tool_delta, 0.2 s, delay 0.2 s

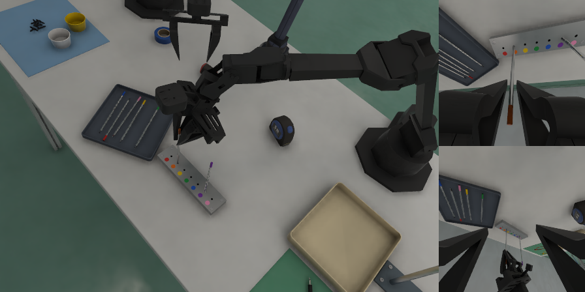R 11 549 602, 3 84 -54, 100 0 6, 66. L -10 588 382, -43 88 -22, 49 2 -87, 13. Camera 713, 11 84 53, 99 -14 0

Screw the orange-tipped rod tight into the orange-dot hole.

R500500500 L501501504464498441500
